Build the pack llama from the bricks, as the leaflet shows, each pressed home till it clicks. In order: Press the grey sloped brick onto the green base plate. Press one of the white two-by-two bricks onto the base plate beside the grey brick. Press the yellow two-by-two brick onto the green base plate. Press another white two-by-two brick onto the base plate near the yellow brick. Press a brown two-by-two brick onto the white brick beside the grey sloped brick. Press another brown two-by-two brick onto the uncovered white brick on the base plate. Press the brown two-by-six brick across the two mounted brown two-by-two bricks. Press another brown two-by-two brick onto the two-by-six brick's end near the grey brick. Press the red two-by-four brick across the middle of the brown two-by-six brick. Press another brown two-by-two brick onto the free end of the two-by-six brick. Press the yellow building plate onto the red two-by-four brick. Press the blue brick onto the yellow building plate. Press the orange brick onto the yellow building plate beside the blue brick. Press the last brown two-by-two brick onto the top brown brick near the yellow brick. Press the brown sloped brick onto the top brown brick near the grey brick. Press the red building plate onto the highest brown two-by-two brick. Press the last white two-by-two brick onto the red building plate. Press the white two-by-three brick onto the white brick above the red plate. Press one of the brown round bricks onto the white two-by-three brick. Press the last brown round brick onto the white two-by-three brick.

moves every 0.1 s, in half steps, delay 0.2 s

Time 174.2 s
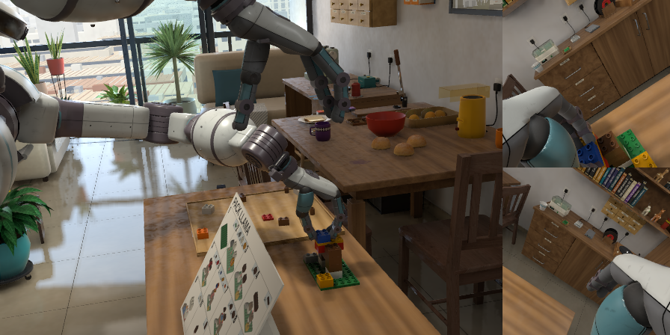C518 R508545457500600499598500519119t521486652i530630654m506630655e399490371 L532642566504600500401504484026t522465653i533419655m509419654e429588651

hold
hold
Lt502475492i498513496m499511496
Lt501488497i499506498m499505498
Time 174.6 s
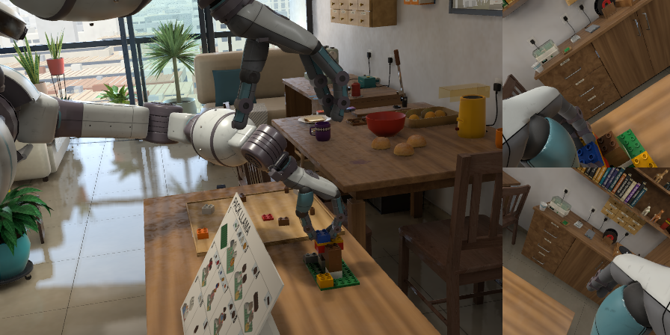C518 R508545457500600499598500519119t521486652i530630654m506630655e399490371 L532642566504600500401504484026t522465653i534419655m509419654e429588651

L497502501t501500500i501500500m501500500
Lt500501500i500499500m500499500
hold
L500502500t500501500i499499500m500499500
L500498500t500501500i500499500m500499500
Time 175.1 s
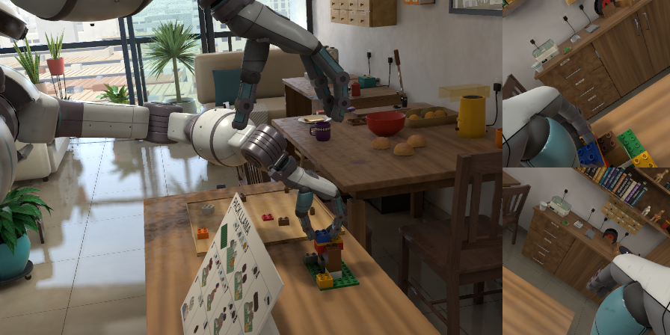C518 R508545457500600499598500519119t521486652i530630654m506630655e399490371 L531642566504600500401504484029t522467653i534418655m510417654e429588651

L500488500t500505500i500495500m500495500
L499474502500502500500t499508500i500492500m500492500
L489456510500510500500
L475444521500522500500i500497500m500497500e472464538
L456446537500530500500t500501500e450460556
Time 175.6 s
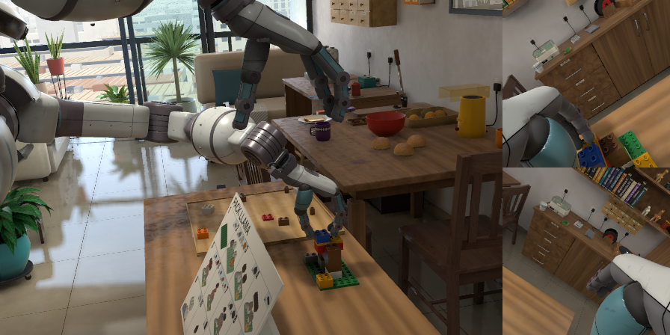C518 R508545457500600499598500519119t521486652i530630654m506630655e399490371 L531639566504600500401504484039t522472653i533412655m509412654e429587651

L442460550500534500500e430466567
L433478555499536502500
L435488556499536502500
L435500554499536502500
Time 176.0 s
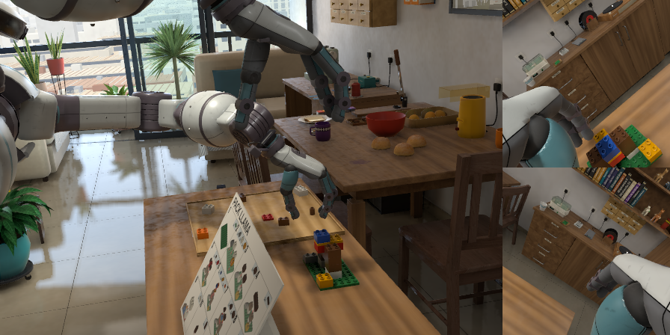C518 R508545457500600499598500519119t521486652i530630654m506630655e399490371 L523630573504600501400504503046t521475653i533409655m509409654e420580662

L439504551499536502500
L440508549498536504500
L440512549498536504500
L440514549499536502500e424482535
